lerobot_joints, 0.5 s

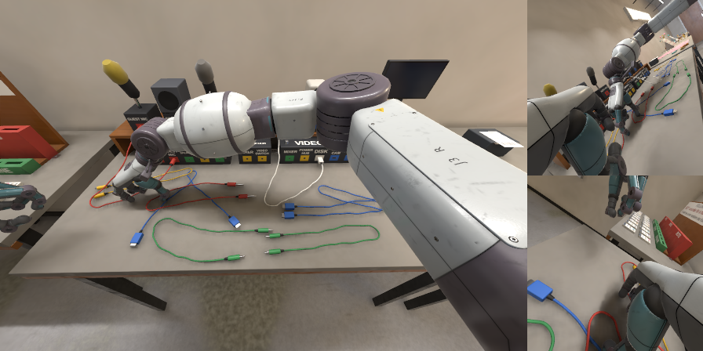R joints 124 -2 -103 85 96 -41 -7, 601 385 12, 0 0 -100, -2 100 0, 54, tips 19 8 145, 20 112 146, 9 54 93. L joints 126 112 -102 107 155 -55 -86, 488 560 107, 32 -39 -87, -54 68 -50, 12, tips 24 -35 133, 26 -81 135, 9 -54 93. Torso joints 327. Base. Head 0 45. Camera 246 0 479, 71 0 -71, 0 -100 0
{"right_j1.pos": 124.4, "right_j2.pos": -2.1, "right_j3.pos": -102.6, "right_j4.pos": 85.0, "right_j5.pos": 96.0, "right_j6.pos": -40.6, "right_j7.pos": -6.5, "right_grip.pos": 46, "right_thumb_x.pos": 19.3, "right_thumb_y.pos": 8.0, "right_thumb_z.pos": 144.7, "right_index_x.pos": 20.4, "right_index_y.pos": 111.6, "right_index_z.pos": 146.5, "right_middle_x.pos": 8.6, "right_middle_y.pos": 54.1, "right_middle_z.pos": 92.9, "left_j1.pos": 125.7, "left_j2.pos": 112.1, "left_j3.pos": -102.3, "left_j4.pos": 107.3, "left_j5.pos": 155.0, "left_j6.pos": -54.7, "left_j7.pos": -86.4, "left_grip.pos": 10, "left_thumb_x.pos": 24.3, "left_thumb_y.pos": -35.5, "left_thumb_z.pos": 133.1, "left_index_x.pos": 26.2, "left_index_y.pos": -81.1, "left_index_z.pos": 134.8, "left_middle_x.pos": 8.8, "left_middle_y.pos": -54.2, "left_middle_z.pos": 93.3, "t1.pos": 327.0, "forward.pos": 0.0, "left.pos": 0.0, "turn_left.pos": 0.0, "pan.pos": 0.0, "tilt.pos": 45.0}

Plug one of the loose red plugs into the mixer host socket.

{"right_j1.pos": 124.4, "right_j2.pos": -1.7, "right_j3.pos": -96.9, "right_j4.pos": 85.2, "right_j5.pos": 95.2, "right_j6.pos": -46.2, "right_j7.pos": -5.9, "right_grip.pos": 34, "right_thumb_x.pos": 21.6, "right_thumb_y.pos": 16.4, "right_thumb_z.pos": 145.1, "right_index_x.pos": 21.9, "right_index_y.pos": 100.4, "right_index_z.pos": 146.6, "right_middle_x.pos": 8.6, "right_middle_y.pos": 54.1, "right_middle_z.pos": 93.1, "left_j1.pos": 125.7, "left_j2.pos": 112.0, "left_j3.pos": -102.4, "left_j4.pos": 107.2, "left_j5.pos": 155.0, "left_j6.pos": -54.7, "left_j7.pos": -86.5, "left_grip.pos": 10, "left_thumb_x.pos": 24.0, "left_thumb_y.pos": -34.7, "left_thumb_z.pos": 132.4, "left_index_x.pos": 26.2, "left_index_y.pos": -81.3, "left_index_z.pos": 134.8, "left_middle_x.pos": 8.8, "left_middle_y.pos": -55.0, "left_middle_z.pos": 92.8, "t1.pos": 327.8, "forward.pos": -0.1, "left.pos": 0.0, "turn_left.pos": 0.0, "pan.pos": 0.0, "tilt.pos": 45.0}
